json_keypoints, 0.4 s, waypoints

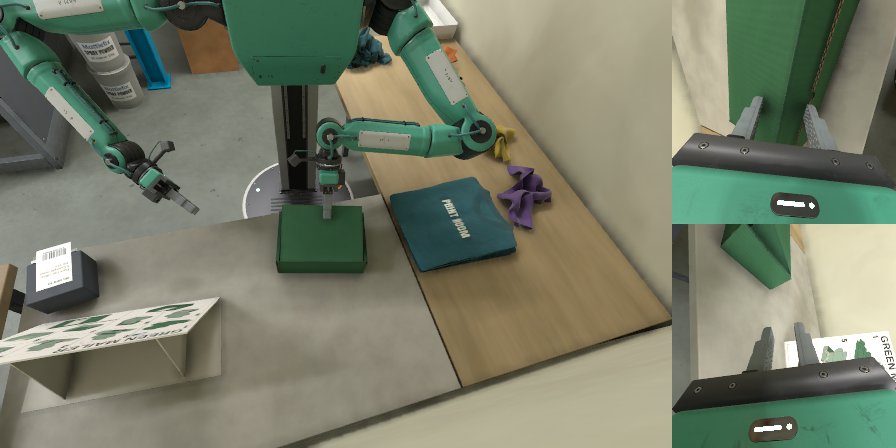R 454 -298 138, 58 74 -35, 46 6 89, 26. L 468 55 112, 54 -5 -84, -84 8 -54, 52. Base. Camera 957 -41 863, -50 13 -85, 13 99 8
{"right": {"points": [385.0, -386.9, 180.5, 443.7, -299.9, 117.9, 464.9, -296.9, 159.0]}, "left": {"points": [402.5, 61.0, 212.6, 437.4, 57.5, 92.3, 497.7, 51.9, 131.6]}, "base": [0.0, 0.0, 0.000]}

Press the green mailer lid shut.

{"right": {"points": [385.4, -492.4, 173.8, 449.4, -412.9, 105.9, 470.5, -407.2, 150.9]}, "left": {"points": [429.9, 59.4, 218.1, 425.0, 59.4, 92.9, 494.3, 52.0, 110.9]}, "base": [0.3, -0.1, 0.000]}
